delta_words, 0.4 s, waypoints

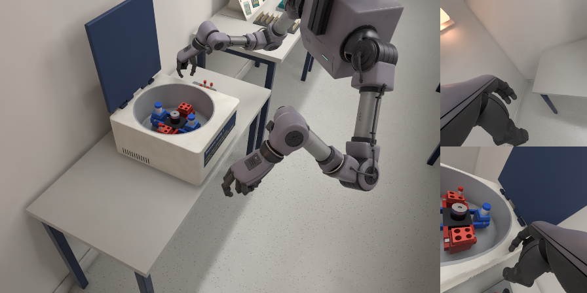R -120 948 1403, 0 100 0, -98 0 -20, 18, tips 15 23 124, 22 70 126, 5 43 74, -11 40 66, -27 38 59. L 91 782 617, 0 100 0, 95 0 32, 62, tips 15 -8 125, 24 -85 125, 5 -85 126, -11 -40 66, -27 -38 59. Base. Camera 1183, 3 71 70, 100 -4 0

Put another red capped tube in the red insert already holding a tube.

R right 20 down 80 away 60 cw 7t501500500i500500500m500500500r500500500l500500499 L near 1 tipaway 0 open 1t500500500i500500500m500500500r500500499l500500500 B500500500
